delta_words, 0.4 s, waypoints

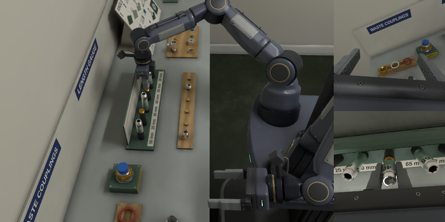R -135 942 1010, 0 100 0, 10 0 99, 24. L 83 726 395, -97 21 15, 22 43 88, 110. Base. Camera 1047, -4 74 67, 100 5 0

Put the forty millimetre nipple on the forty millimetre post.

R down 15 tipaway 0 close 11 L right 0 tipaway 0 B500500500
